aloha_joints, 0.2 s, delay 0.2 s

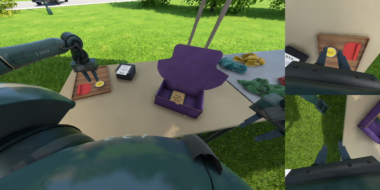R joints 100 62 -91 126 -81 94 -76, 358 -234 163, 0 0 -100, 65 76 0, 36. L joints 70 92 -70 106 -91 86 -131, 367 487 111, 6 2 -100, -56 83 -2, 32. Torso joints 325. Base. Head 26 49. Camera 99 34 470, 59 29 -75, 44 -90 0
[1.216, 1.603, -1.229, 1.855, -1.596, 1.507, -2.288, 0.29, 1.750, 1.089, -1.589, 2.197, -1.417, 1.634, -1.323, 0.33, 0.325, 0.000, 0.000, 0.000, 0.451, 0.850]

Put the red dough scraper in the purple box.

[1.156, 1.692, -1.252, 1.614, -1.538, 1.455, -2.493, 0.29, 1.750, 1.089, -1.589, 2.197, -1.417, 1.634, -1.323, 0.33, 0.325, 0.000, 0.000, 0.000, 0.450, 0.850]
